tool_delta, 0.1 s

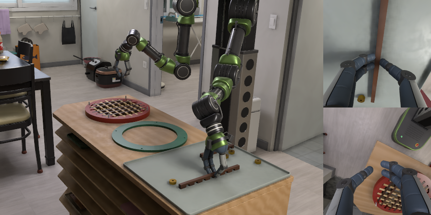R -214 553 2222, 0 100 -1, 91 0 -41, 17, tips 0 -17 145, 12 16 146, -12 16 146. L 210 661 1252, 0 100 0, 57 0 -82, 8, tips 0 13 145, 12 -12 147, -12 -12 146. Base. Camera 1527, 1 32 95, 100 -3 0

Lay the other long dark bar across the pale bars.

R500500500500500500501t500500500i500500500m500500500 L500501486500500500492t500488495i500510496m500509496 B500500500
